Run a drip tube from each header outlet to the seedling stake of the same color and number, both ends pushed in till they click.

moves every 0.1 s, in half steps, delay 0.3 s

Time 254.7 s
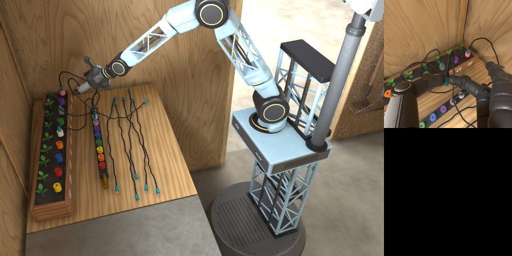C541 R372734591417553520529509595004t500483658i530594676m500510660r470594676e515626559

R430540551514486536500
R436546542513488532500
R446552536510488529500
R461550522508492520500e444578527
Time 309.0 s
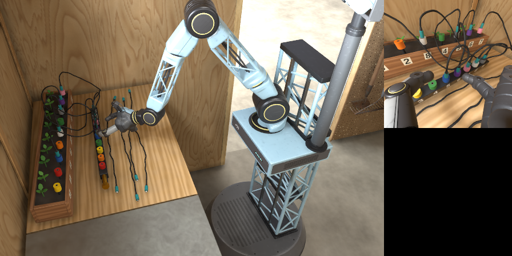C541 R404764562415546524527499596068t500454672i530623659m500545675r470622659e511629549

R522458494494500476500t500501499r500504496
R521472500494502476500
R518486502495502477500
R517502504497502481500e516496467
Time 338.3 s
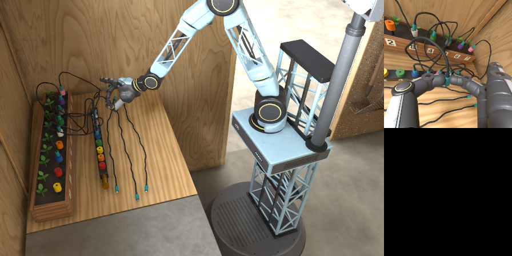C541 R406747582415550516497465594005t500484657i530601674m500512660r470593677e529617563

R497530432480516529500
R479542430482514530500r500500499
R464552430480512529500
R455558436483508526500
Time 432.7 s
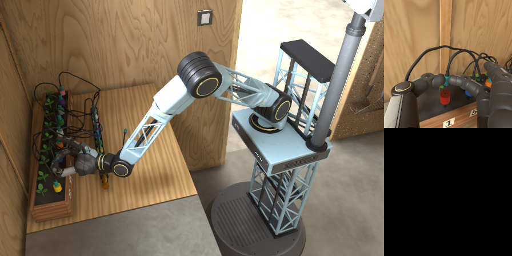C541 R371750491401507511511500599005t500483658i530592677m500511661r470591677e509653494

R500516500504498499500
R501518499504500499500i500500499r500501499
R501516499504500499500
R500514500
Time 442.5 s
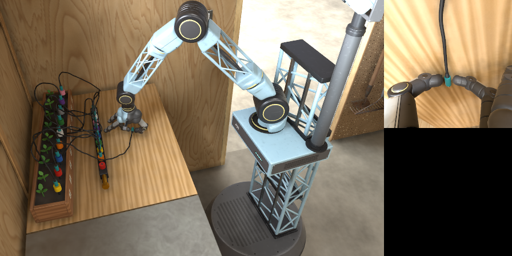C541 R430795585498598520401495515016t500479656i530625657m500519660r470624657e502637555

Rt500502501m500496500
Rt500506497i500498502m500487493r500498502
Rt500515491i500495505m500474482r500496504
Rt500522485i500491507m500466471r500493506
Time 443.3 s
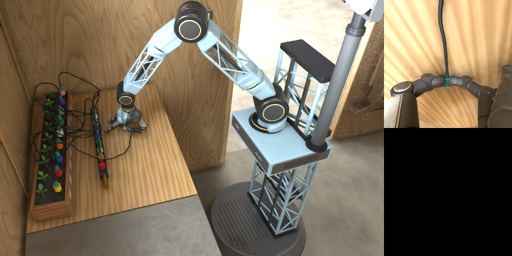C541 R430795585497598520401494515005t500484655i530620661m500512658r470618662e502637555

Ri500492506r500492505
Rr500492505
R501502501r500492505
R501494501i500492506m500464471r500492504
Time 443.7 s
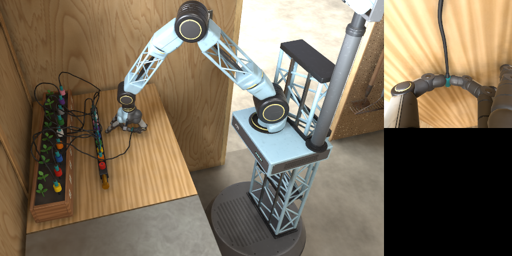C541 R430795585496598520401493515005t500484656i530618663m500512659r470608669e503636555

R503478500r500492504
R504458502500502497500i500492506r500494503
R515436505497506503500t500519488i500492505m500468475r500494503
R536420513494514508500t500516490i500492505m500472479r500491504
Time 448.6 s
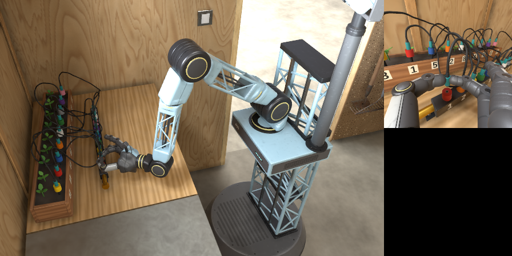C541 R407771516404513526527503596005t500484657i530593677m500512660r470593677e500651511

R500514500
R500512500
R499512501
R500514500t500513493i500501500m500478486
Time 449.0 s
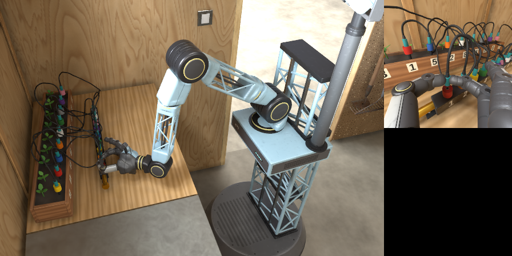C541 R407775516405515526527506596005t500484657i530593677m500512660r470594677e498653511

Rt500515491m500475483
Rt500518489m500471479
Rt500520487m500468475
Rt500522485m500465472
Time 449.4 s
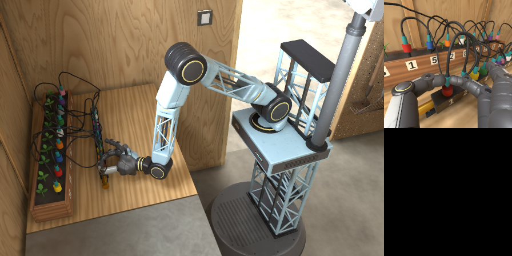C541 R407776516405514526527506596005t500484657i530594676m500512660r470594676e497654511

R499510501t500524483m500463468
R499514501
R500522500
R500530500
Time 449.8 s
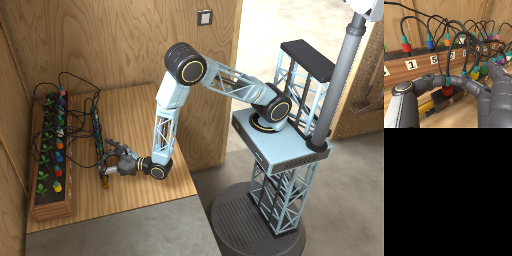C541 R406776516405514526527506596005t500484657i530595676m500512660r470594676e497654511

R500536500
R500530500
R500528500
R500516500
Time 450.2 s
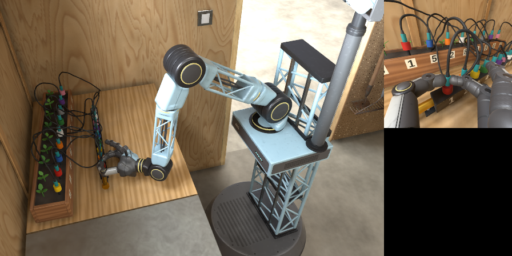C541 R406778516404514526527506596004t500485657i530595676m500512660r470594676e496656511

R500504500
R500498500
R500494500
R500494500
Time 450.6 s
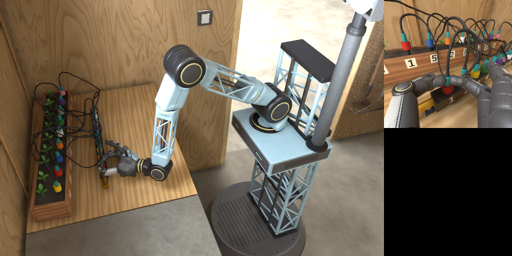C541 R406778516405515526527505596005t500485657i530595676m500512660r470594676e496655511

R500494500
hold
hold
Rt500512492m500478486
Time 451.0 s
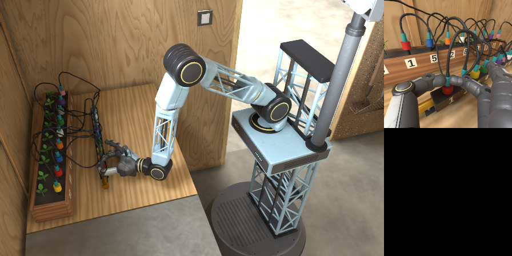C541 R406778516405515526527505596004t500485657i530595676m500512660r470594676e497655511

Rt500499500m500499500
Rm500500501
Rt500499500m500501500
Rt500499500
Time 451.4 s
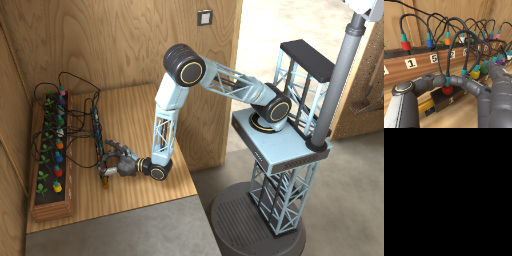C541 R406778516405515526527505596005t500484657i530595676m500513660r470594676e497655511

Rt500499500i500502499m500500499r500502499
Rt500495500i500504498m500504499r500504498
Rt500492501i500516491m500507499r500516491
Ri500517490r500520489
Rt500498501i500516490m500503500r500516490
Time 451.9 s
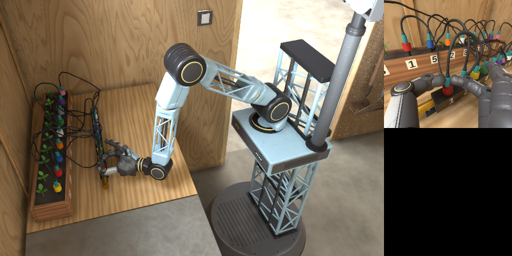C541 R406777516405515526527506596009t500483657i530595676m500515661r470595676e497654511

Ri500514490r500512492
Ri500511492m500499500r500510492
R507500499t500498500i500508494m500503500r500508494
R516500496t500494500m500506500
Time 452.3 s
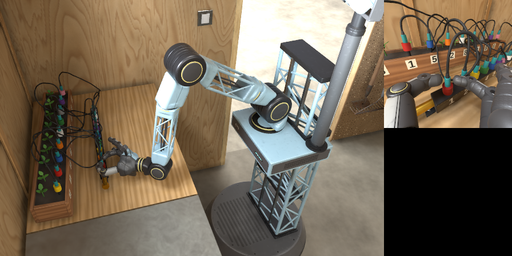C541 R406777516405515526527505596021t500476658i530614665m500521660r470615665e497654511

R529492493499500496500t500490500m500510500r500502498
R539478489498500491500t500488501i500501499m500511500
R542458489495500486500t500488505m500511505r500501499
R536448492493500477500t500488510m500511510r500504496
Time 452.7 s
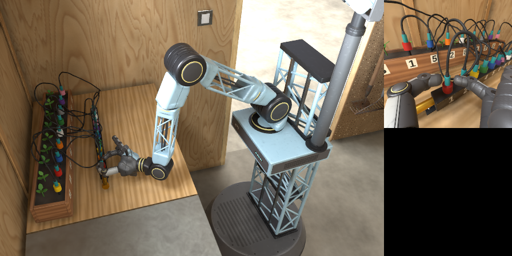C541 R409777516405515526527505596028t500474658i530624658m500525660r470625657e498653511

R531440493491498473500t500488514i500502498m500511514
R529438493493498471500t500491512m500508511r500504497
R531438493491498470500
R533440494491498470500r500502498
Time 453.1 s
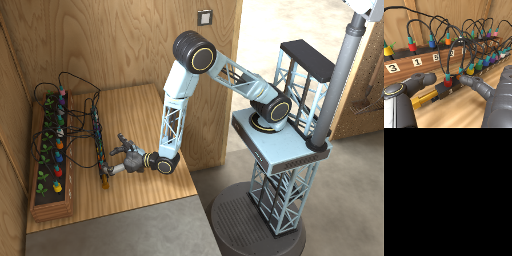C541 R416769513407528525528506596057t500459665i530623658m500540668r470622659e511636518

R538442500491498470500
R542448502491498470500
R545452505491498470500
R549458509491498470500
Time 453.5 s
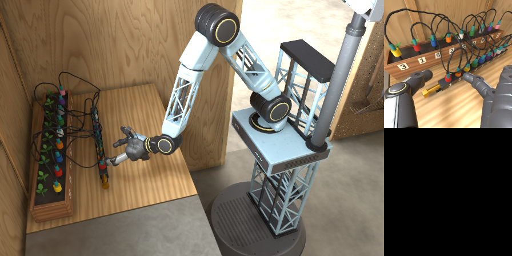C541 R422758512413545522527506596071t500451675i530623659m500546676r470625657e525623526

R553464514493498474500
R556470517496500484500
R556474520499500493500
R554476518
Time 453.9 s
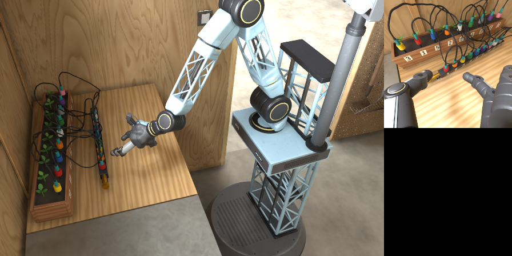C541 R434747513426565517527506596070t500452675i530623659m500546676r470625656e549610538

R549480518
R536486513
R520494507
hold
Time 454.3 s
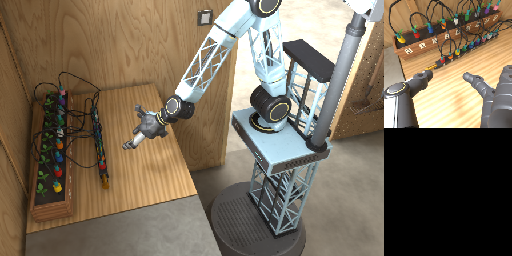C541 R446742517429569516527506596070t500452675i530623659m500546676r470625656e562606543

R501500501
hold
hold
hold
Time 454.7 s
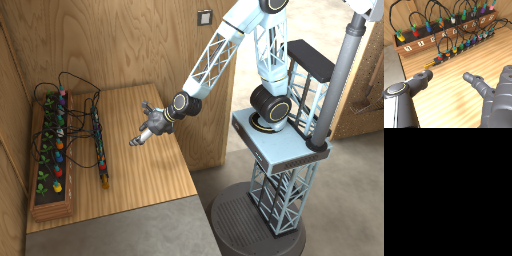C541 R450740518429569516527505596070t500452675i530623659m500546676r470625656e564605544

hold
hold
hold
hold
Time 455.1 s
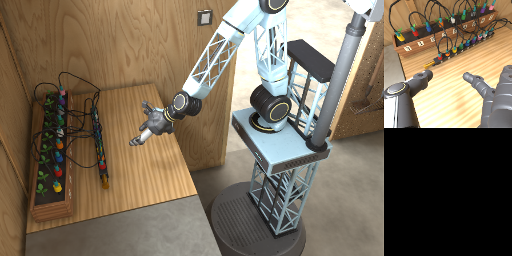C541 R450740518429569516527505596070t500452675i530623659m500546676r470625656e564605544

hold
hold
hold
hold
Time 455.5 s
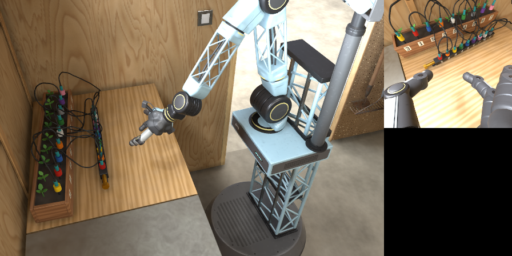C541 R450740518429569516527505596070t500452675i530623659m500546676r470625656e564605544

done
